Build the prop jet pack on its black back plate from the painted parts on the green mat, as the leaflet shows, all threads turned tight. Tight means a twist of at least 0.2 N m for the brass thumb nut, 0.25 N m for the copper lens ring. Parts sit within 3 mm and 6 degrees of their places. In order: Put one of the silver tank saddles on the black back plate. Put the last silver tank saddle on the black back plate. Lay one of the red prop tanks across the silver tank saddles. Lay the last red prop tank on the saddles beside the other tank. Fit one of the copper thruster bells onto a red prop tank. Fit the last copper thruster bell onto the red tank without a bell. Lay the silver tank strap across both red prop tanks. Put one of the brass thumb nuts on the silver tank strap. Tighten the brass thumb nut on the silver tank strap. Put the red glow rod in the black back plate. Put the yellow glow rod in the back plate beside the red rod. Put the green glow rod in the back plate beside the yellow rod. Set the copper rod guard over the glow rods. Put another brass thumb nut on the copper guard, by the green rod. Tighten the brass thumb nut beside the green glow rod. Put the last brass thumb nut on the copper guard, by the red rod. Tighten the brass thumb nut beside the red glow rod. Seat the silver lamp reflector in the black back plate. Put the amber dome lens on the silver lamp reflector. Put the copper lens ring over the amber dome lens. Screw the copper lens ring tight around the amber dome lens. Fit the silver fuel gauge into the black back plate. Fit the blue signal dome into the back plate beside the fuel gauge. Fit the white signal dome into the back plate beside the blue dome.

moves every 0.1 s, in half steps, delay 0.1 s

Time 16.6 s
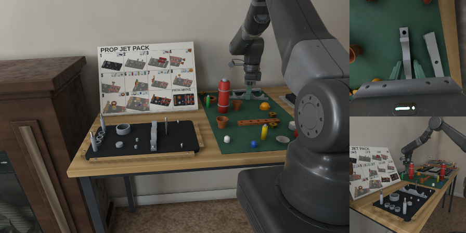C527 R583608497500600500526500597031e568493425

hold
hold
hold
R497498499
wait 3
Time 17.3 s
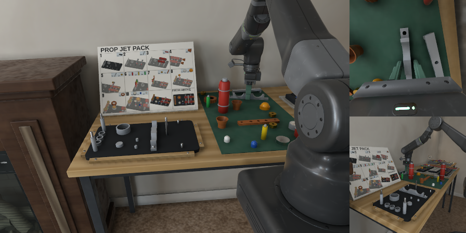C527 R583608497500600500526500597031e568492425

R499498498500500500469
hold
hold
hold
hold
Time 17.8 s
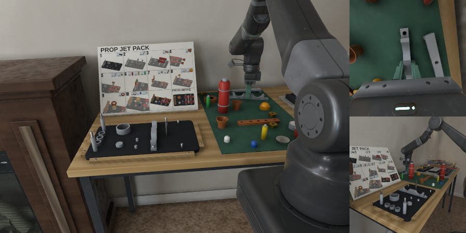C527 R583608497500600500526500597017e568492425

hold
R499488498
R499466498
R493438494500504500500
R489416487500508500500
R479406478500516500500
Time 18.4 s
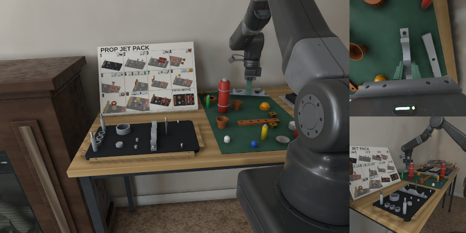C527 R582601497500600500527500596017e568488422

R465406466500524500500
R452416454500528500500
R441428443500528500500
R434440436498528501500
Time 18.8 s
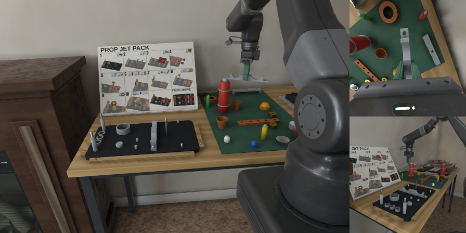C527 R575581490500600501542500591017e564474411

R428452431498530501500
R426464430498530501500
R424470427500530500500
R423476425500530500500
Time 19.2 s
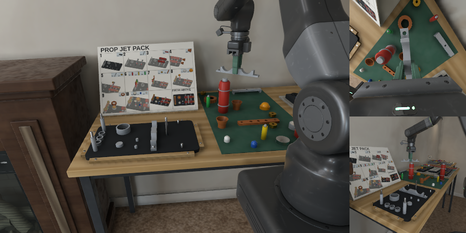C527 R560570476500600500561500579017e558462397

R423482425498530501500
R423490425498530501500
R423496425500530500500
R423502425500530500500
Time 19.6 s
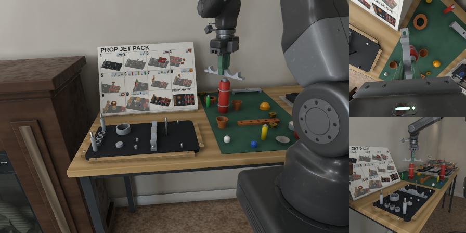C527 R543567459500600500578500563017e551454384

R423510425498530501500
R424518427498530501500
R424524427501530502500
R426530426501530502500
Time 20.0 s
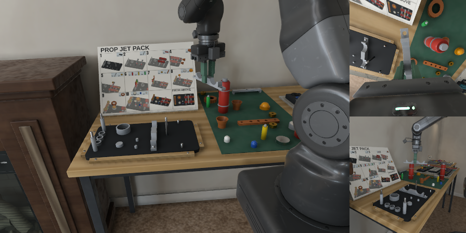C527 R528568445501600500589499546017e545451375

R429536429500530500500
R433548434498530501500
R438562440499530503500
R451574451501526502500
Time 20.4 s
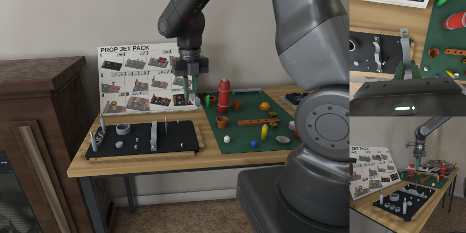C527 R510578427501600500598499522017e537451370

R465584464500518500500
R481578478498512501500
R492560490
R499536496501502502500
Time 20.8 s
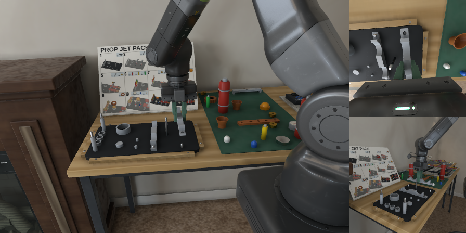C527 R501595419501600500600499507017e524459375

R501514497
hold
hold
hold
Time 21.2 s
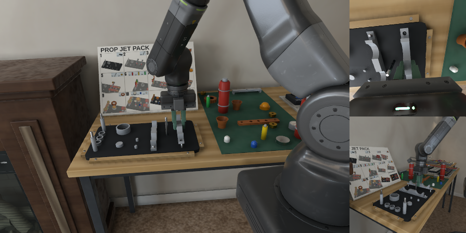C527 R501600419500600500600500506017e521461377

hold
hold
R504498500
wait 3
R502502499
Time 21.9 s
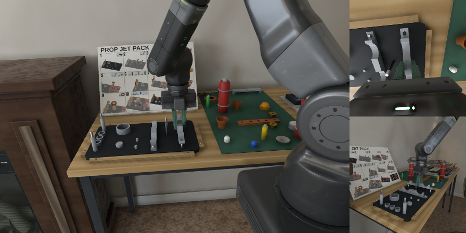C527 R501600419500600500600500506017e521461377

R502506499
R503508501503500501500
R503508501
R502510499
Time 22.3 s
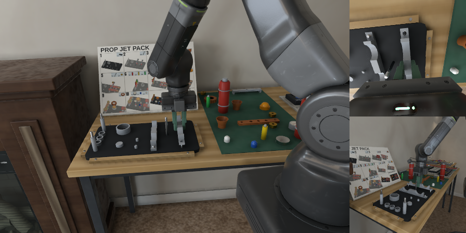C527 R501602419500600501600500506017e521462378

R502510499
R502510499
R502510499
R502508499
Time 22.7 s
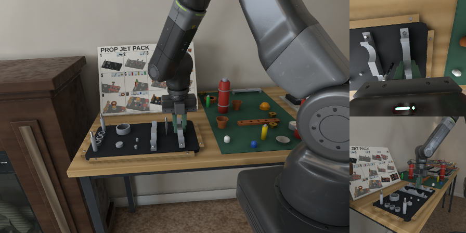C527 R501604419500600501600500506017e519463379

R502506499
R501504497
hold
hold
R502498499500500500500
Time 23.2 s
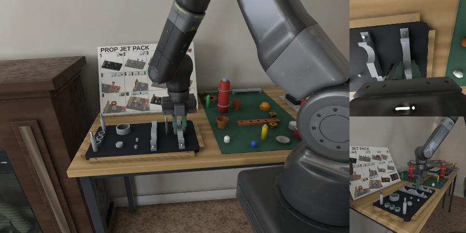C527 R501605419500600500600500506017e519464380

hold
hold
hold
hold
R501498497500500500510
R501498497500500500508
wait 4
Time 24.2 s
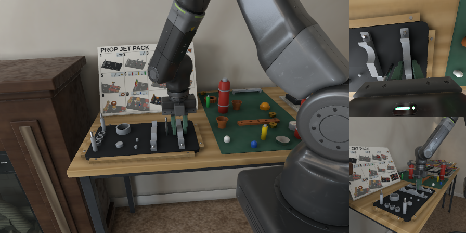C527 R501605419500600500600500506025e519464380

R502486499
R504464500
R512450508503506497500
R526450522507516491500
R536460533512524487500
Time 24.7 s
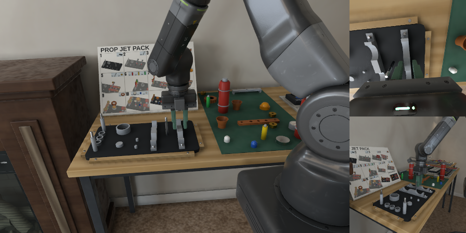C527 R502599420501600501600499504025e522461377

R539470534516528485500
R539478534516528485500
R537480535516526485500
R537482535518526486500
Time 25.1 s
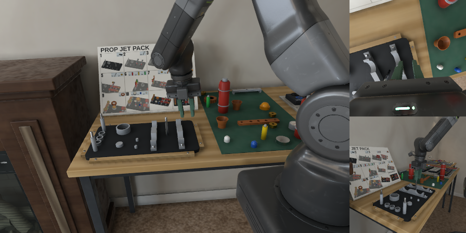C527 R510592428513599510598489484025e526458375

R537482535519528488500
R537482535519528488500
R537484535519526488500
R539484534522526489500
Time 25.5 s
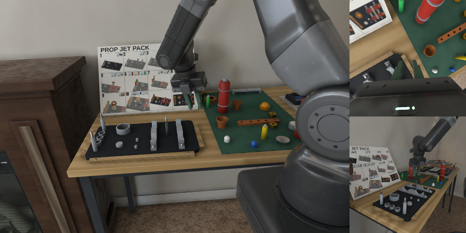C527 R518588436525595519591484462025e527458377

R539484534523526489500
R539484534522524489500
R537486535522524491500
R537486535525524492500
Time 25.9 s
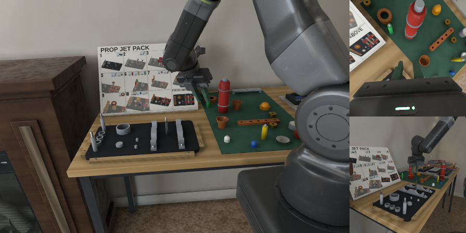C527 R526585444537589528580485443025e528459380

R539486534527524492500
R540486536527524492500
R542488537526522494500
R542494535522516496500
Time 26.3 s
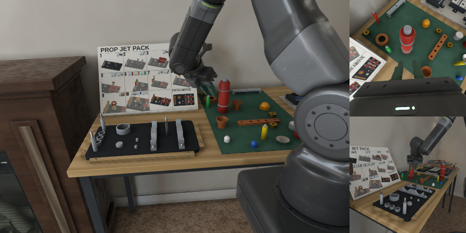C527 R533582451547581536569492428025e529461384

R538502530514510497500
R528504521506504498500
hold
hold
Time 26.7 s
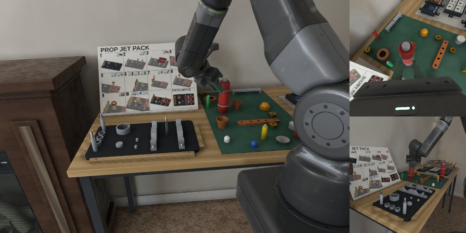C527 R541582459553574540561500420025e531463389

hold
hold
R502500499500500500530
hold
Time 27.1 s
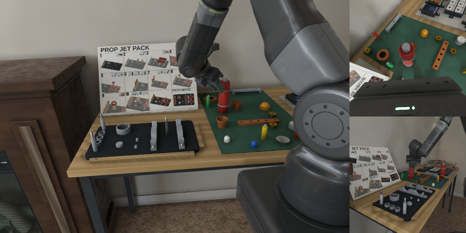C527 R541582459553574540561500421025e531463389

hold
hold
hold
hold
R508508503
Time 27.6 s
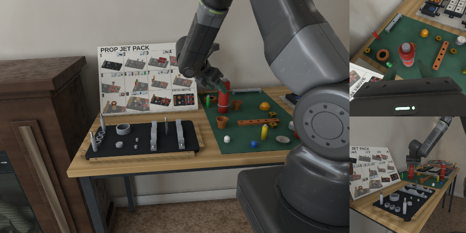C527 R542582459553574540561500421055e531464389

R520522512
R529534519
R531540520
R528536517
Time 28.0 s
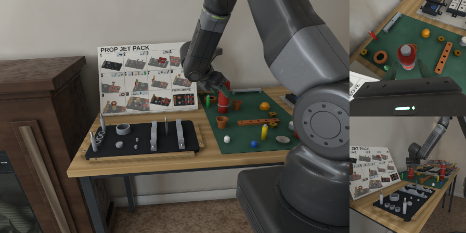C527 R546588463553574540561500420055e532467394

R522526513
R514514508
R505506502
hold
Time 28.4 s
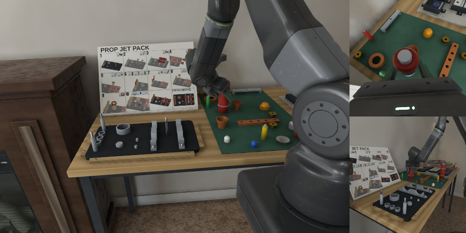C527 R550593465553574540561500421055e534471400

hold
hold
R502498499502502499460
R502498499502502499460
R501498497500500500460
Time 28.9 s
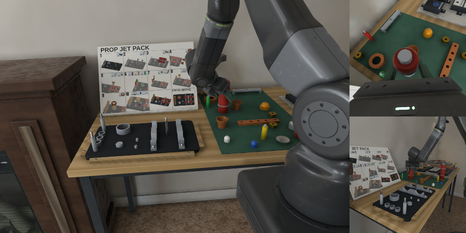C527 R550593466554574540560500420055e534471400

R501498497
R501498497500500500490
R502498499500500500490
R499490496501500502490
R493472494499500503500
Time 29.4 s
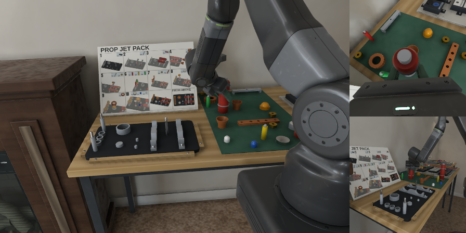C527 R550593465554574540560500420040e534471400

R480466486497500510500
R463474476498504522500
R454484471497506531500
R454492471494506534500
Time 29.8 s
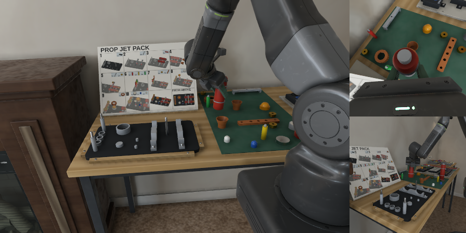C527 R543588462545580539559506419040e534465394

R457496472492508535500
R458498474492508535500
R458498474494508534500
R457498472492508533500
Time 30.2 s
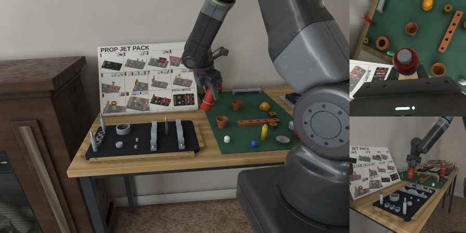C527 R535587457527591533552515416040e536460387

R457498472492508533500
R455498473492508533500
R455498473490508534500
R457498472488510535500
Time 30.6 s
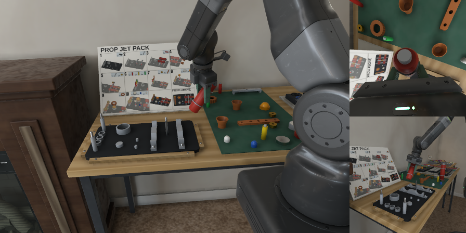C527 R524587450502597525541522411040e537457383

R457500472488510535500
R457498472489508532500
R457498472487508533500
R457496472485508534500
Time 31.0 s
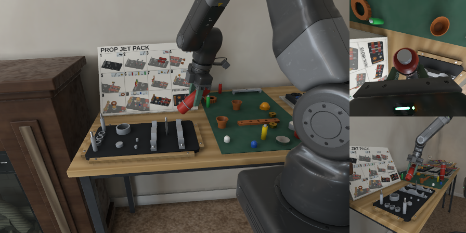C527 R515587445482597518530523408040e539456381

R457498472485508534500
R457498472485508532500
R459500471485508532500
R459500471485508532500
